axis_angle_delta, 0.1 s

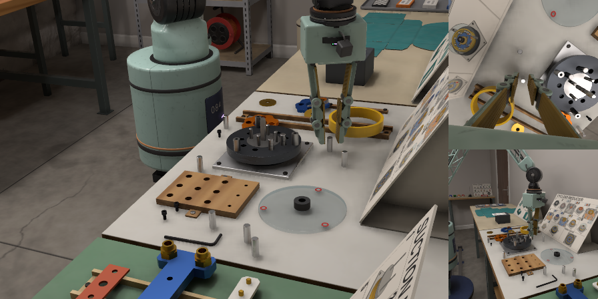R 624 -443 871, -1 0 -100, -91 -42 0, 26. Base. Camera 934 -1604 1413, -39 81 -43, 91 41 -6

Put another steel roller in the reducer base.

position: -0.1 0.0 -0.7; rotation: -0.47 -0.88 0.03 0.1
base: 0.0 0.0 0.0
